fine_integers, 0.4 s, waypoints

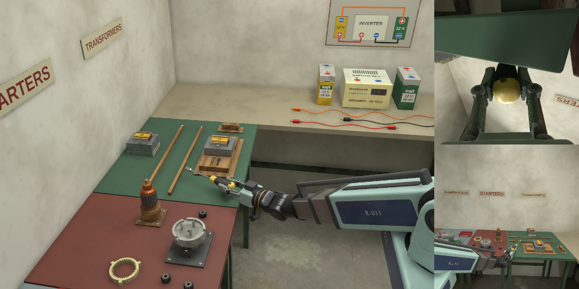R 606 -431 50, 89 -45 -5, 45 89 0, 33. Base. Camera 388 666 890, 19 -84 -51, -98 -20 -3
60570,-43086,4978,3820,15846,-3596,3263,0,0,0

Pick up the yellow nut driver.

60670,-43575,7478,4275,16402,-3900,21,11,0,0
